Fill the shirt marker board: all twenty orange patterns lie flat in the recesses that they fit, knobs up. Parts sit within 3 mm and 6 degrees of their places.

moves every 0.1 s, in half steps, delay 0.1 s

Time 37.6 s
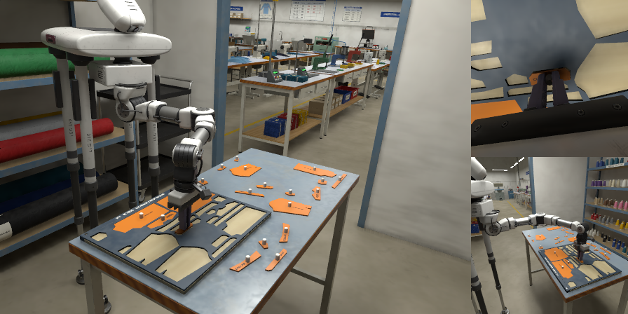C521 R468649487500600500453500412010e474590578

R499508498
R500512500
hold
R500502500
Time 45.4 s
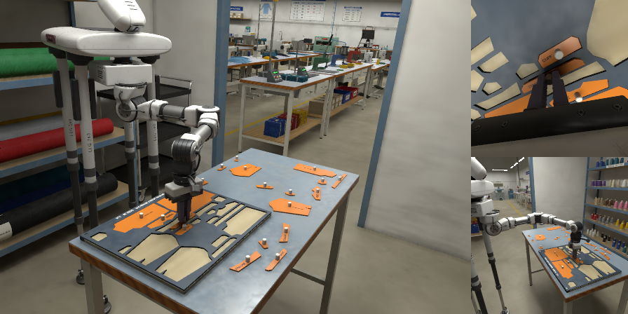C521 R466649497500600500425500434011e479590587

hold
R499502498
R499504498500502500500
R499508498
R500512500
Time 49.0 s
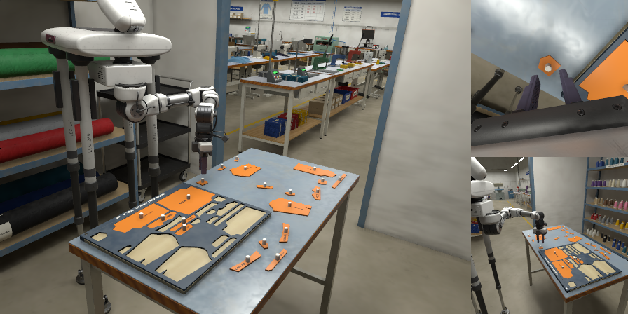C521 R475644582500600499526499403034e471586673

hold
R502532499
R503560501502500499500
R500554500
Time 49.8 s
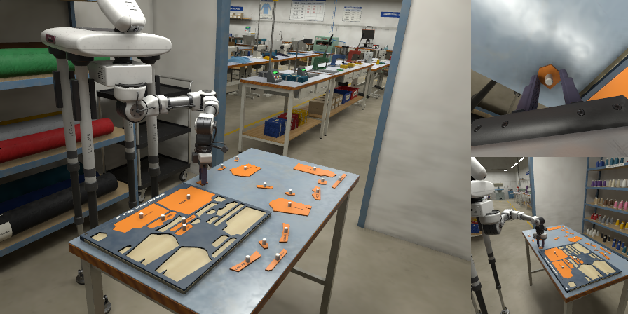C521 R476655582501600501526501403034e472591672

R500500500500500500466
hold
hold
hold
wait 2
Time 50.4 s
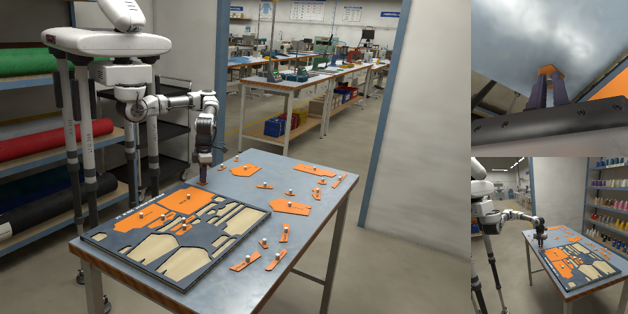C521 R476655582501600501526501403011e472591672

hold
hold
R502470499e499494503
R502442499500498500500
R503438497500488500500
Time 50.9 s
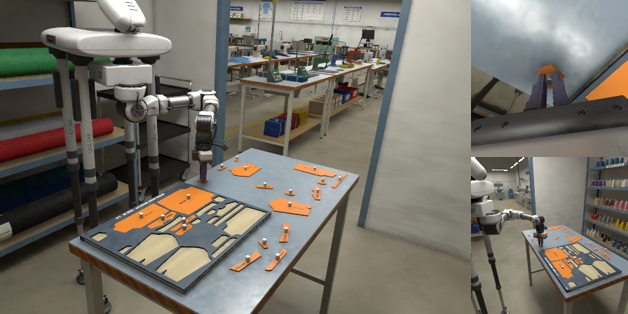C521 R476649582501600500527500404010e472589672

R506446489500474500500
R512460477501448502500
R516474467501424502500
R516488462500414500500
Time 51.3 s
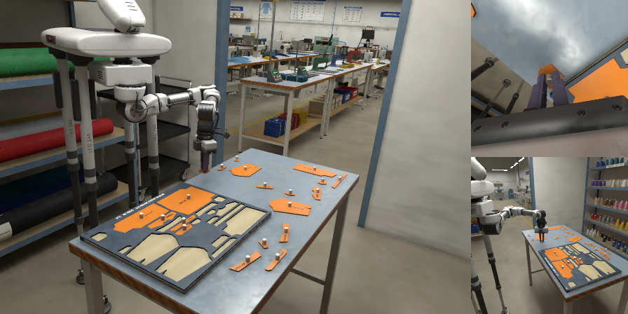C521 R478639577500600501560501420010e474582667

R516496462500410500500
R518498461500408500500
R518498461500410500500
R518500461500410500500
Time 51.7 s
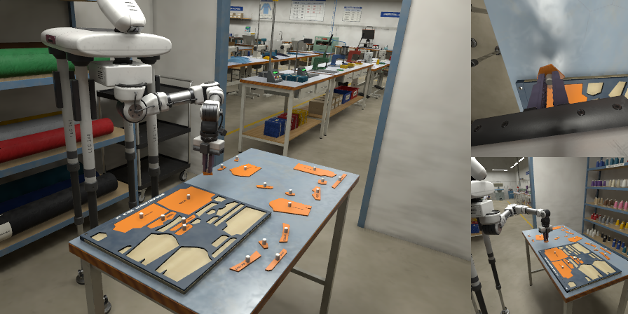C521 R481638569500600500597500476010e478578659

R518502461502408499500
R518500461501408497500e513488461
R518500461499408498500
R518502461500408500500
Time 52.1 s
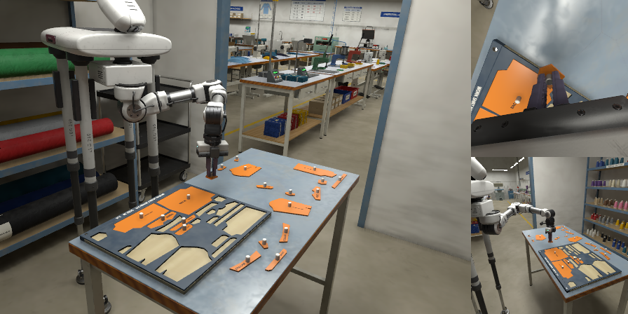C521 R485639560500600500590500544010e480575650

R518502461500408500500
R518500461500408500500
R516500462500408500500
R515502460500410500500
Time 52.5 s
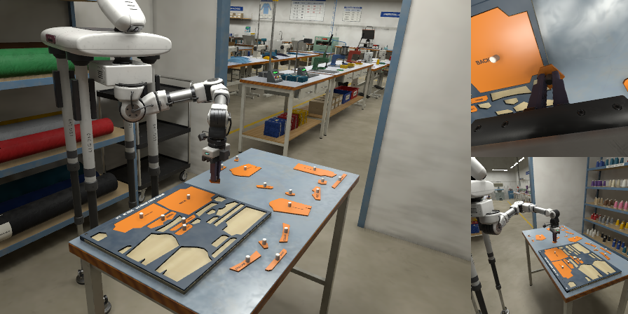C521 R489639552500600500541500591010e482572641

R518506461500410500500
R518508461500410500500
R515512465502416499500
R511518475502438499500
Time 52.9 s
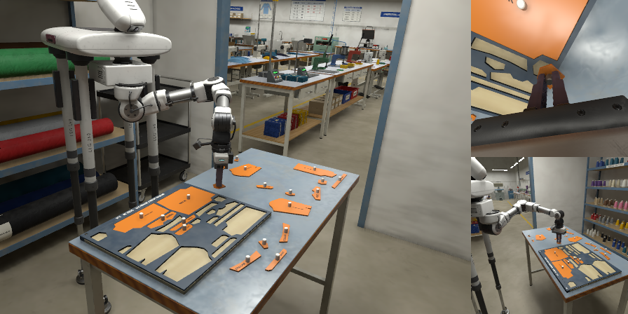C521 R493640543500600500476500597010e483570632

R506524484499462498500
R503534492499482498500
R501538497
R500530500
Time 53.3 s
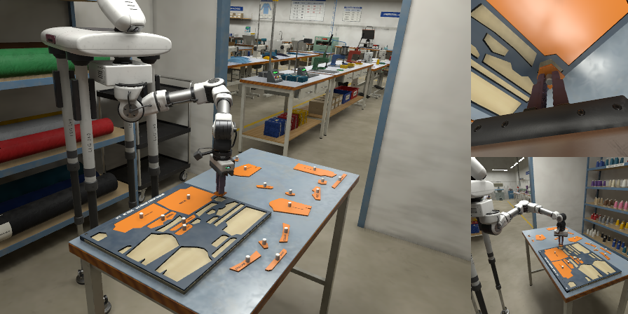C521 R494647541501600500459500591010e484572629

R501516502
R500506500
R500502500
hold
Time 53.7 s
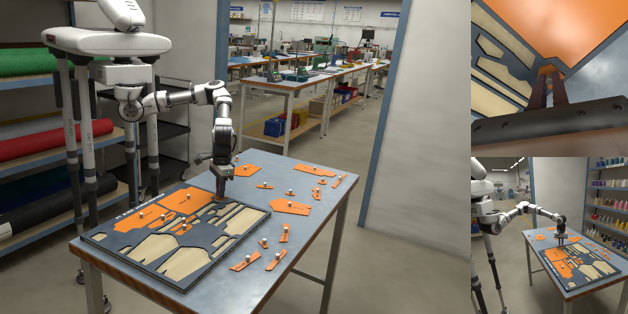C521 R494650541501600500459500591010e484573629

hold
R498500501
R497504499500502500500
R499510498
R499512498
R500508500
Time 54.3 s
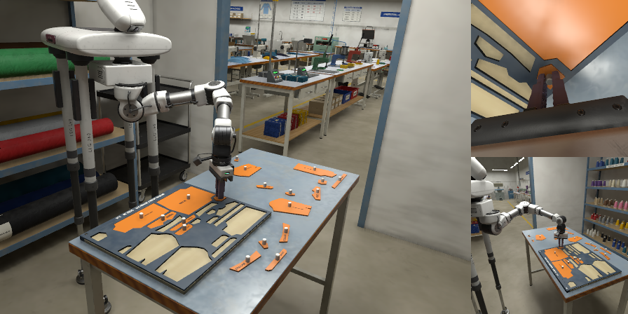C521 R493651541501600500460500592010e484574629

hold
hold
R500504500501500502523
hold
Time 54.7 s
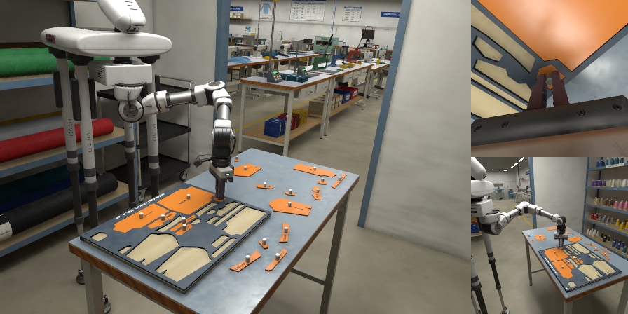C521 R493651541501600500460500592010e484574629

hold
hold
hold
hold
